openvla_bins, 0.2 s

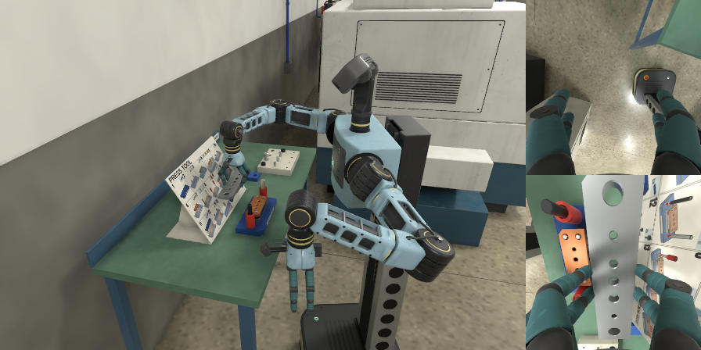R -114 25 1475, 2 88 47, -97 -10 23, 51, tips 18 -33 131, 19 34 131, -19 35 131, -19 -33 131. L 89 268 888, 3 88 47, -1 -47 88, 112, tips 19 66 131, 19 -66 131, -19 -66 131, -19 66 131. Base. Camera 1738, -3 -88 -47

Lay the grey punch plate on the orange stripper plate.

139 131 126 128 128 128 83 128 128 128 128 128 128 128 128 128 128 128 128 128 128 128 128 128 128 255 128 128 128 128 128 128 128 128 128 128 128 128 128 128 128
